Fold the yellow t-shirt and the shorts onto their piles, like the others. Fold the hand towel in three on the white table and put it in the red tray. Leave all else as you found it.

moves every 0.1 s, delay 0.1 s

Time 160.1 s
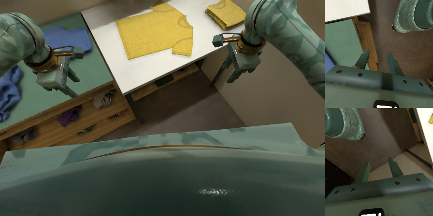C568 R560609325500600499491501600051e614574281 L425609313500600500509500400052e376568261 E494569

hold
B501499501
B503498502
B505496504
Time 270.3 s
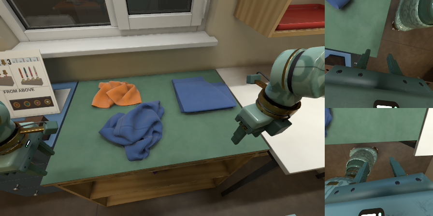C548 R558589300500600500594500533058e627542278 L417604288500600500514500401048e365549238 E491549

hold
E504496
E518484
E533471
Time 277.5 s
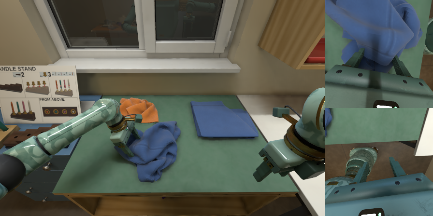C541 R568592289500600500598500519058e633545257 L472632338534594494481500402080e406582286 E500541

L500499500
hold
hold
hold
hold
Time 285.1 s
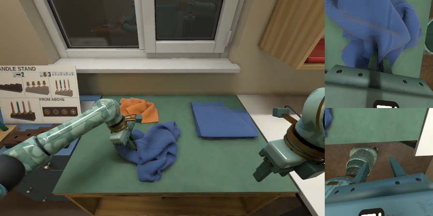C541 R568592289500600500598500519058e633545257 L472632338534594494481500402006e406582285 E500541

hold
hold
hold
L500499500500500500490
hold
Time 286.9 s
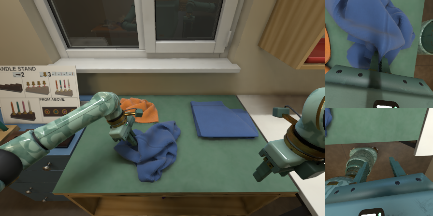C541 R568592289500600500598500519058e633545257 L473624337534594494481500402005e405578287 E500541

L506464499
L506464498500501500500
L505464499
L506463499500500500500
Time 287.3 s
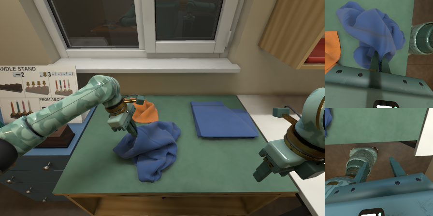C541 R568592289500600500598500519058e633545257 L476608337534594494480500402005e405571291 E500541

L507464499501497497500
L508464499504494493500
L507463499505493491500
L507462499505492491500
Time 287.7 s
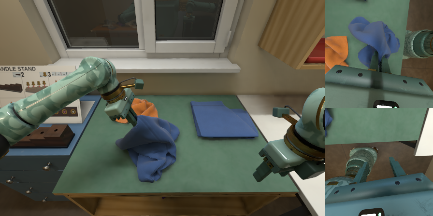C541 R568592289500600500598500519058e632545257 L478593337539592499486505401005e403563293 E500541

L507463499504492492500
L508463498505493492500
L508463498505493491500
L507462498505492491500e496494499
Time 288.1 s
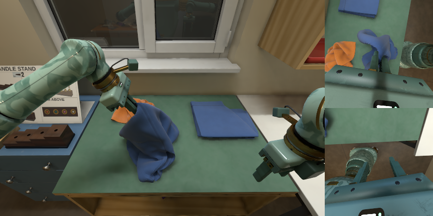C541 R568592289500600500598500519058e633545257 L482578336549586510498513401005e400559293 E500541

L507462498505492491500
L507463498505492492500
L507463499505492492500
L507462500504492491500
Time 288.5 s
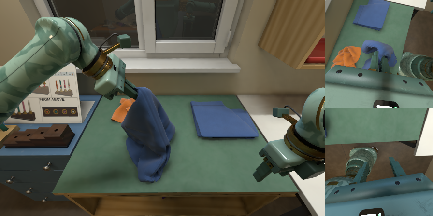C541 R568592289500600500598500519058e633545257 L485562336557579523512519403005e398555292 E500541

L507462500503492491500
L508462500502492490500
L508462500500492490500
L508462501498491489500
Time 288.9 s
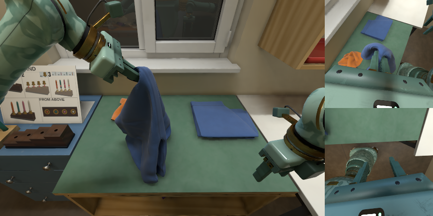C541 R568592289500600500598500519058e633545257 L488546336564570532526519405005e398549293 E500541

L508462501498491489500
L508462500498491489500
L508462500498491489500
L508462501498491489500e507488504
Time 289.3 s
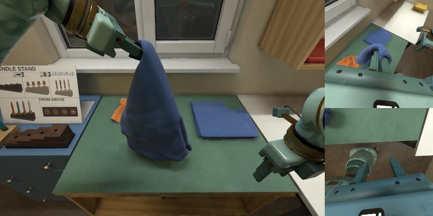C541 R568592289500600500598500519058e633545257 L491530336569561538541511409005e399543295 E500541

L508462501498491489500
L509463500498491489500
L507466500498492490500
L506471500498493491500
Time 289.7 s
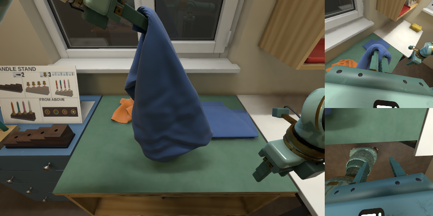C541 R568592289500600500598500519058e632545257 L495515337573552546553500415005e402536297 E500541

L504478500499494493500
L503484500500496495500
L502491500
hold
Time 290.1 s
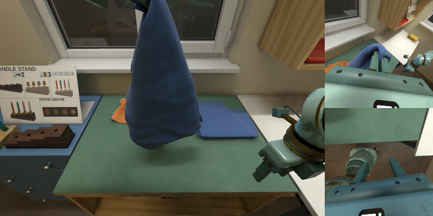C541 R568592289500600500598500519058e632545257 L497507337573546550559494419005e404531297 E500541

L500499499
hold
hold
hold
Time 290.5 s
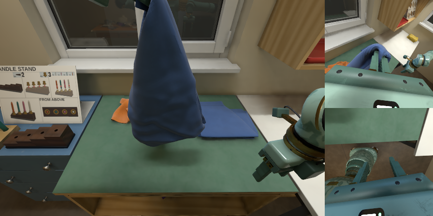C541 R568592289500600500598500519058e633545257 L497507337573546550558494419005e405531297 E500541

E500498
E500482
E500457
L500499499500499499500 E500436
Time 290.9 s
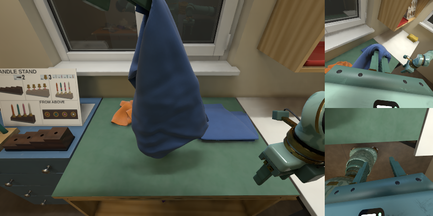C539 R568593289500600500598500519058e633546257 L497507337573546550559494419005e405532297 E500539

E500434
E500453
hold
hold
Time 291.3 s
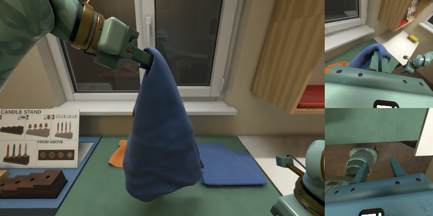C524 R568598287500600500598500519058e632551255 L497513335573546551559494420005e404537295 E500525

hold
hold
hold
hold
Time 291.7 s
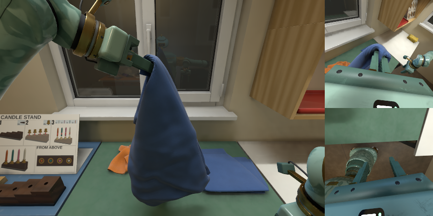C524 R568598287500600500598500519058e632552255 L497513335573546551559494420005e404538295 E500524

hold
hold
hold
hold
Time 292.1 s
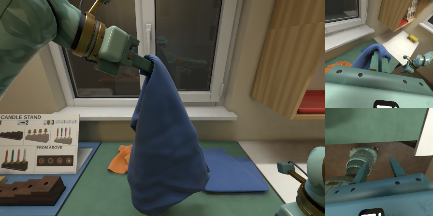C524 R568598287500600500598500519058e632552255 L497513335573546551559494420005e404538295 E500524

hold
hold
L499499500498499499500
L499499500497497498500
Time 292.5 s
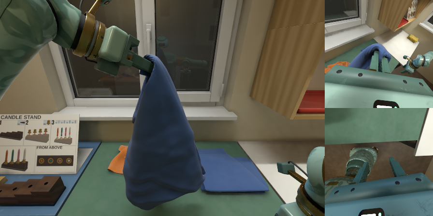C524 R568598287500600500598500519058e632552255 L497513335573546551560493420005e404537295 E500524

L500498500496495497500
L500498499494493496500
L500499499493491496500
L499500500492490495500
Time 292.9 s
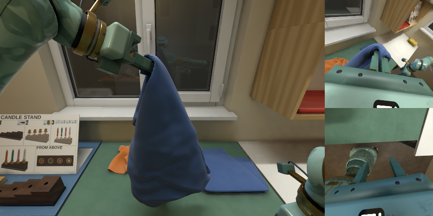C524 R568598287500600500598500519058e632552255 L496513335571547553565485426005e404536294 E500524

L499499500491490495500
L500499500491490495500
L500499499492490495500
L500499499492490495500
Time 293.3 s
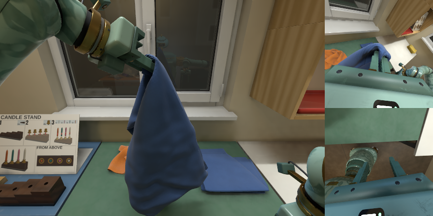C524 R568598287500600500598500519058e632552255 L496514335565549557575470441005e404531293 E500524

L499499499491490495500
L500499499491490495500
L500499499491490495500
L500499500492490495500
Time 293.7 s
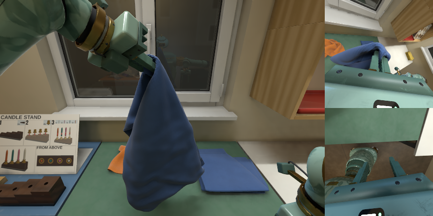C524 R568598287500600500598500519058e633552255 L496514335561552560579459455005e405528293 E500524

L499499500492490495500
L499500499491490495500
L499499499491490495500
L500500499492490495500
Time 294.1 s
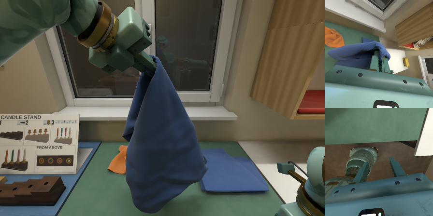C524 R568598287500600500598500519058e632552255 L496514336555557561582447476005e406523292 E500524

L500499499492489495500
L500500499491489495500
L499499499491490495500
L499500499492490495500
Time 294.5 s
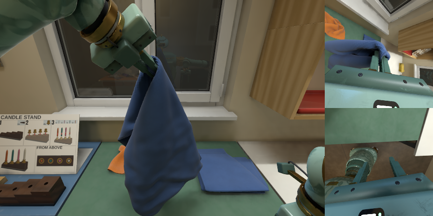C524 R568598287500600500598500519058e632552255 L496514336550561562580441493005e407519291 E500524

L500499498492490495500
L500499498491490495500
L500499498491490495500
L499500499492490495500
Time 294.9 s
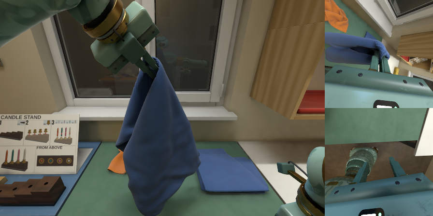C524 R568598287500600500598500519058e632552255 L496515335545565561575435513005e409515290 E500524

L500500499492490495500
L500500499491490495500
L500499498491490495500
L500499498492490495500
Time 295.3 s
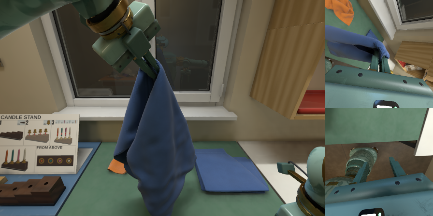C524 R568598287500600500598500519058e632552255 L496515335541571558566433535005e411511288 E500524

L500499498492490495500
L500500499491490495500
L500499499492491495500e506496500
L500499498494492496500
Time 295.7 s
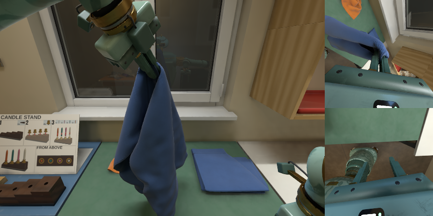C524 R568598287500600500598500519058e632552255 L496515335538575555555434552005e413508288 E500524

L499500499495494497500
L500499498496496498500
hold
L500498499
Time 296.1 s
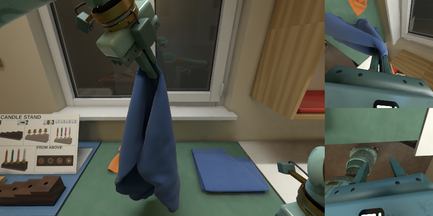C524 R568598287500600500598500519058e633552255 L496515335537577553549436559005e414507287 E500524

hold
hold
hold
hold
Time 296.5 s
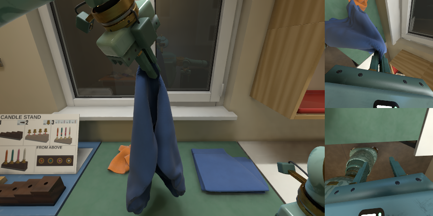C524 R568598287500600500598500519058e632552255 L496515335537577553549436559005e414507287 E500524

hold
hold
hold
hold
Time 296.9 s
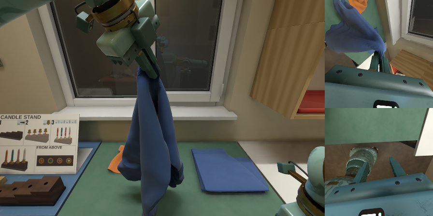C524 R568598287500600500598500519058e632552255 L496515335537577553549436559005e414507287 E500524

hold
hold
hold
hold
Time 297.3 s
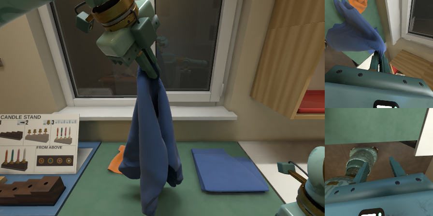C524 R568598287500600500598500519058e632552255 L496515335537577553549436559005e414507287 E500524

hold
hold
hold
hold
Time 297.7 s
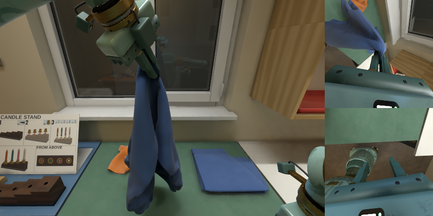C524 R568598287500600500598500519058e632552255 L496515335537577553549436559005e414507287 E500524

hold
hold
hold
hold
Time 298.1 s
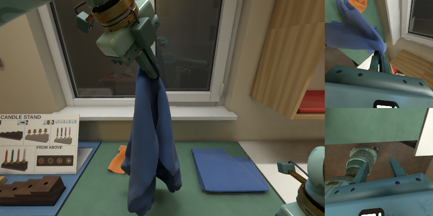C524 R568598287500600500598500519058e632552255 L496515335537577553549436559005e414507287 E500524

hold
hold
hold
hold
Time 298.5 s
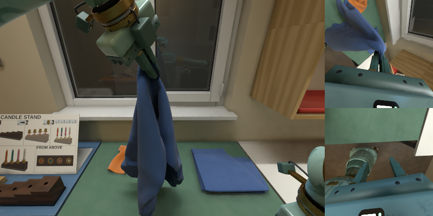C524 R568598287500600500598500519058e632552255 L496515335537577553549436559005e414507287 E500524

hold
hold
hold
hold
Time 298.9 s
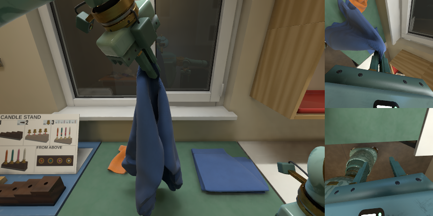C524 R568598287500600500598500519058e632552255 L496515335537577553549436559005e414507287 E500524

hold
hold
hold
hold
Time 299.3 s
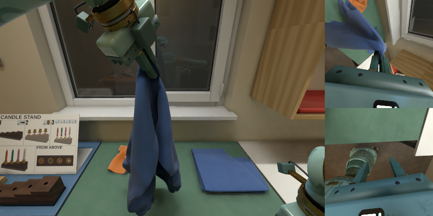C524 R568598287500600500598500519058e632552255 L496515335537577553549436559005e414507287 E500524

hold
hold
hold
hold
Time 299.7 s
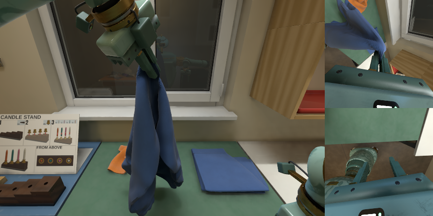C524 R568598287500600500598500519058e632552255 L496515335537577553549436559005e414507287 E500524

hold
hold
hold
hold
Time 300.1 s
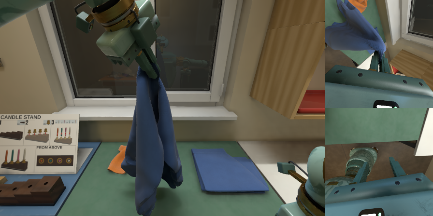C524 R568598287500600500598500519058e632552255 L496515335537577553549436559005e414507287 E500524

hold
hold
hold
hold
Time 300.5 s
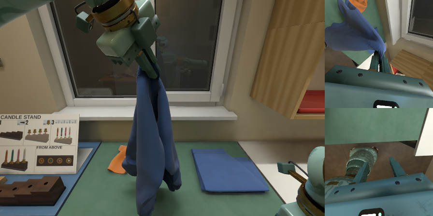C524 R568598287500600500598500519058e632552255 L496515335537577553549436559005e414507287 E500524

hold
hold
hold
hold
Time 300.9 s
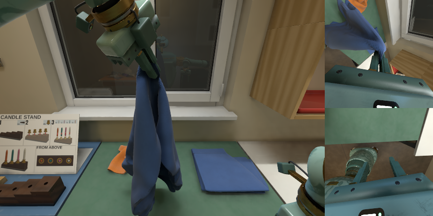C524 R568598287500600500598500519058e632552255 L496515335537577553549436559005e414507287 E500524

hold
hold
hold
hold
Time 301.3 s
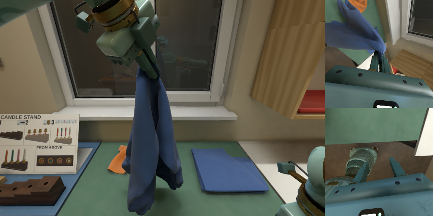C524 R568598287500600500598500519058e632552255 L496515335537577553549436559005e414507287 E500524

hold
hold
hold
hold
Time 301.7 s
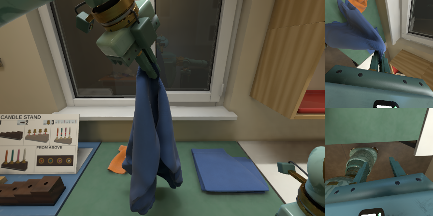C524 R568598287500600500598500519058e632552255 L496515335537577553549436559005e414507287 E500524

hold
hold
hold
hold
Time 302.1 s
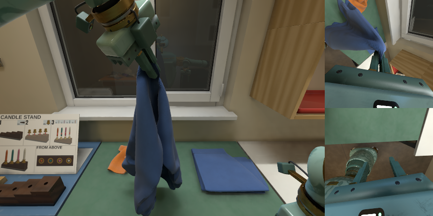C524 R568598287500600500598500519058e632552255 L496515335537577553549436559005e414507287 E500524

hold
hold
hold
hold
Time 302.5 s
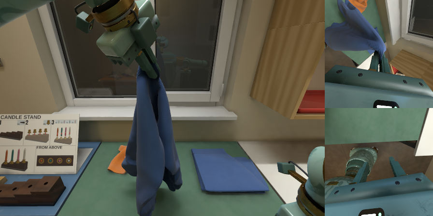C524 R568598287500600500598500519058e632552255 L496515335537577553549436559005e414507287 E500524

hold
hold
hold
hold
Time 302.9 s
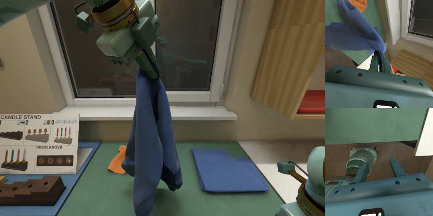C524 R568598287500600500598500519058e632552255 L496515335537577553549436559005e414507287 E500524

hold
hold
hold
hold
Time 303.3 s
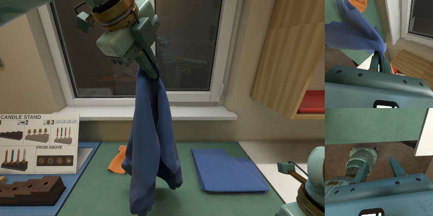C524 R568598287500600500598500519058e632552255 L496515335537577553549436559005e414507287 E500524

hold
hold
hold
hold
